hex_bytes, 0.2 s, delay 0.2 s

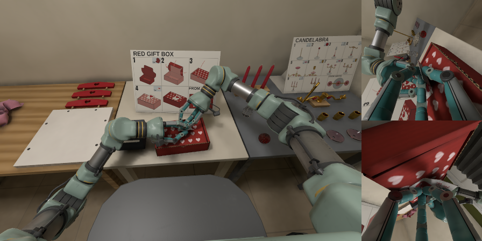R 15 479 399, -58 68 -45, -34 -71 -62, 3, tips 0 -8 145, 9 5 147, -9 5 147. L 14 461 354, 94 27 21, 1 59 -81, 1, tips 0 9 147, 6 -5 147, -7 -4 146. Base. Camera 561, 0 75 66, 100 0 0

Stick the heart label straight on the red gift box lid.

800800800800800800EA98007F08098008008008008008008117CF7FB800800800E5C80082F7F48167F47FF7F17F57FF800800800
